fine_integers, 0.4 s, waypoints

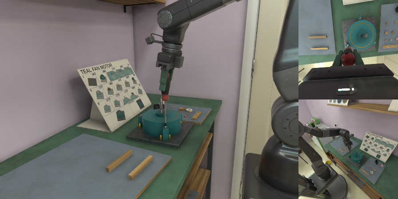R 451 -91 222, 19 -2 -98, -6 -100 1, 33. Base. Camera 187 648 403, 39 -88 -28, -92 -40 -3
45082,-9131,22228,31080,-978,2971,3288,0,0,0

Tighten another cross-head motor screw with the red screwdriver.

45043,-9153,21810,26717,-14315,2512,2297,-11,-1,-1
